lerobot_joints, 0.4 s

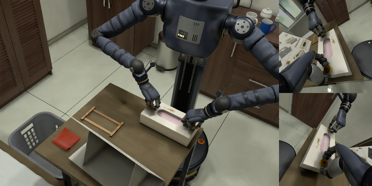R joints 30 49 -67 127 48 -54 -4, 330 -72 879, 0 0 -100, 29 96 0, 31, tips 14 23 124, 23 69 125, 6 70 126, -10 41 59, -21 40 53. L joints 44 63 -78 120 76 -42 -31, 360 161 877, -1 1 -100, -18 98 1, 31, tips 15 -24 124, 24 -70 125, 6 -70 125, -10 -42 60, -22 -41 53. Torso joints 779. Base. Camera 1347 292 1974, -67 -29 -69, -44 90 5
{"right_j1.pos": 29.6, "right_j2.pos": 49.0, "right_j3.pos": -67.0, "right_j4.pos": 127.1, "right_j5.pos": 47.5, "right_j6.pos": -54.1, "right_j7.pos": -4.1, "right_grip.pos": 32, "right_thumb_x.pos": 14.1, "right_thumb_y.pos": 23.4, "right_thumb_z.pos": 124.4, "right_index_x.pos": 23.5, "right_index_y.pos": 68.6, "right_index_z.pos": 124.8, "right_middle_x.pos": 5.7, "right_middle_y.pos": 70.2, "right_middle_z.pos": 125.6, "right_ring_x.pos": -10.1, "right_ring_y.pos": 41.3, "right_ring_z.pos": 58.6, "right_little_x.pos": -21.4, "right_little_y.pos": 39.9, "right_little_z.pos": 52.9, "left_j1.pos": 44.3, "left_j2.pos": 63.0, "left_j3.pos": -78.1, "left_j4.pos": 119.8, "left_j5.pos": 76.2, "left_j6.pos": -42.1, "left_j7.pos": -31.0, "left_grip.pos": 32, "left_thumb_x.pos": 15.0, "left_thumb_y.pos": -24.0, "left_thumb_z.pos": 124.0, "left_index_x.pos": 24.2, "left_index_y.pos": -69.7, "left_index_z.pos": 125.2, "left_middle_x.pos": 6.1, "left_middle_y.pos": -69.6, "left_middle_z.pos": 125.3, "left_ring_x.pos": -10.0, "left_ring_y.pos": -41.8, "left_ring_z.pos": 59.6, "left_little_x.pos": -22.2, "left_little_y.pos": -40.9, "left_little_z.pos": 53.4, "t1.pos": 779.3, "forward.pos": 0.0, "left.pos": 0.0, "turn_left.pos": 0.0}

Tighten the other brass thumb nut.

{"right_j1.pos": 44.6, "right_j2.pos": 43.8, "right_j3.pos": -75.0, "right_j4.pos": 113.7, "right_j5.pos": 83.9, "right_j6.pos": -62.8, "right_j7.pos": -55.4, "right_grip.pos": 33, "right_thumb_x.pos": 14.6, "right_thumb_y.pos": 23.5, "right_thumb_z.pos": 124.4, "right_index_x.pos": 23.5, "right_index_y.pos": 69.6, "right_index_z.pos": 125.8, "right_middle_x.pos": 5.7, "right_middle_y.pos": 70.5, "right_middle_z.pos": 125.6, "right_ring_x.pos": -10.0, "right_ring_y.pos": 39.0, "right_ring_z.pos": 63.1, "right_little_x.pos": -21.5, "right_little_y.pos": 39.1, "right_little_z.pos": 57.6, "left_j1.pos": 15.5, "left_j2.pos": 59.5, "left_j3.pos": -54.2, "left_j4.pos": 131.3, "left_j5.pos": 28.4, "left_j6.pos": -52.9, "left_j7.pos": 28.4, "left_grip.pos": 33, "left_thumb_x.pos": 15.2, "left_thumb_y.pos": -24.5, "left_thumb_z.pos": 124.0, "left_index_x.pos": 24.2, "left_index_y.pos": -69.7, "left_index_z.pos": 125.2, "left_middle_x.pos": 6.1, "left_middle_y.pos": -70.1, "left_middle_z.pos": 125.3, "left_ring_x.pos": -10.0, "left_ring_y.pos": -39.3, "left_ring_z.pos": 63.5, "left_little_x.pos": -21.6, "left_little_y.pos": -39.7, "left_little_z.pos": 57.1, "t1.pos": 779.0, "forward.pos": 0.0, "left.pos": 0.0, "turn_left.pos": 0.0}
